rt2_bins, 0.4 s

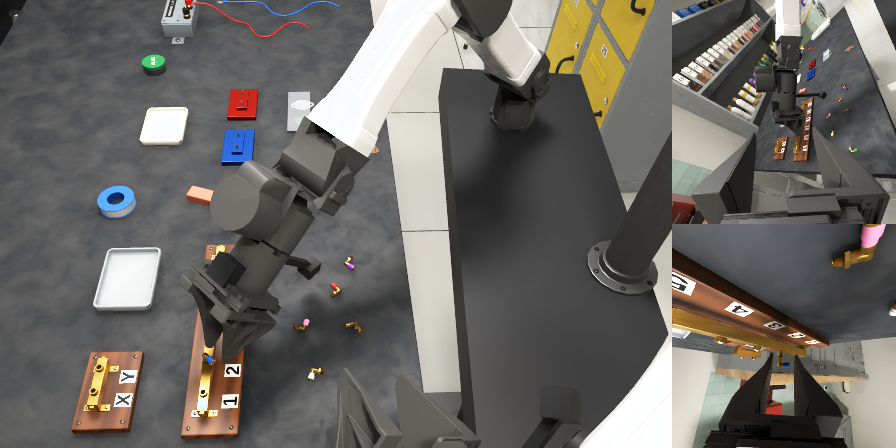R 453 147 48, 51 60 -62, -75 66 1, 28. L 276 268 215, 60 -77 -21, -66 -33 -68, 75. Camera 305 514 696, 3 -66 -75, -100 -6 1

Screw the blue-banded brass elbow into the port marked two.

0 129 127 136 109 143 127 255 128 128 128 128 128 128 0
